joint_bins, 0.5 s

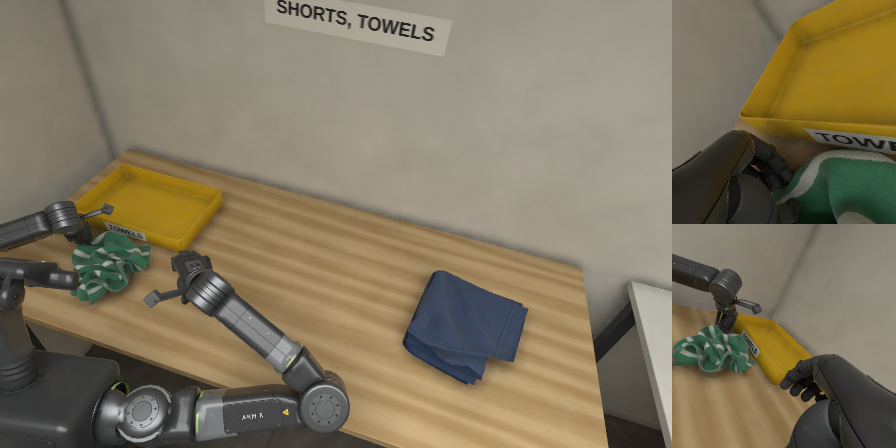R joints 120 81 -59 140 101 -63 42, 393 -176 182, 19 34 -92, 83 45 34, 69, tips 15 4 125, 21 89 125, 4 89 125, -13 89 122, -27 90 109. L joints 106 41 -79 100 53 -101 88, 621 225 16, 0 0 -100, -81 -59 0, 17, tips 15 -33 124, 21 -65 125, 4 -65 125, -13 -64 122, -28 -67 109. Torso joints 104. Base. Camera -210 -544 1010, 72 2 -69, 10 -99 8

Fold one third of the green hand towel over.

128 128 128 128 128 128 128 184 128 128 128 128 128 128 128 128 128 128 128 128 128 128 128 128 128 128 128 128 128 128 0 132 95 115 127 146 122 128 137 125 128 132 128 128 132 128 128 128 128 128
